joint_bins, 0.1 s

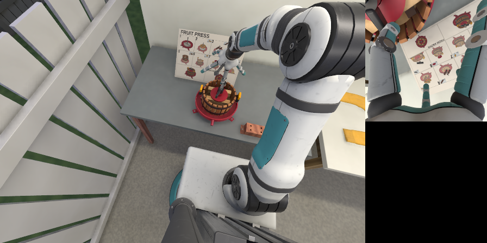R joints -12 24 107 0 24 2, 661 134 222, 40 9 -91, 90 16 41, 158, tips 0 -88 147, 113 -37 129, 53 72 147, -53 73 147, -112 -36 130. Torso joints 679. Base. Camera 2 204 843, 41 10 -91, 24 -97 0

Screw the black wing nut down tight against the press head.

126 127 127 126 131 131 255 128 128 128 128 128 128 128 128 128 128 128 128 128 128 128 128 128 128 128
